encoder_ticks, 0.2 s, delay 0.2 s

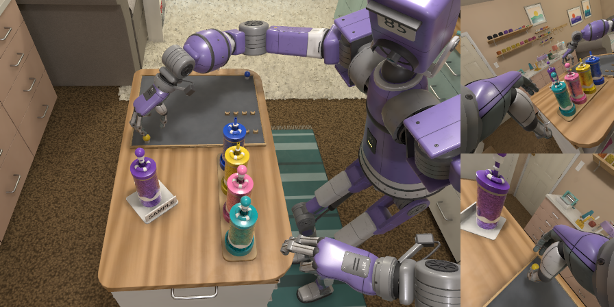R joints 96 43 -67 80 62 -64 22, 647 -210 95, 0 0 -100, 97 24 0, 43, tips 15 18 124, 23 75 125, 6 76 125, -10 40 66. L joints 85 113 -62 124 143 -36 -39, 381 321 224, 21 -36 -91, -80 47 -38, 85, tips 15 4 124, 24 -97 125, 7 -97 125, -10 -40 66. Torso joints 454. Base. Camera 622 542 849, -18 -62 -76, -97 23 5
3136,2536,1289,2962,2756,1321,2300,43,15,18,124,23,75,125,6,76,125,-10,40,66,3015,3333,1340,3456,3674,1633,1600,85,15,4,124,24,-97,125,7,-97,125,-10,-40,66,454,0,0,2048

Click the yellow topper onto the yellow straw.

3116,2525,1295,2871,2753,1370,2254,43,15,17,125,23,75,125,6,77,125,-10,41,65,3015,3333,1340,3456,3675,1633,1600,85,15,4,124,24,-97,125,7,-97,125,-10,-40,66,454,0,0,2048
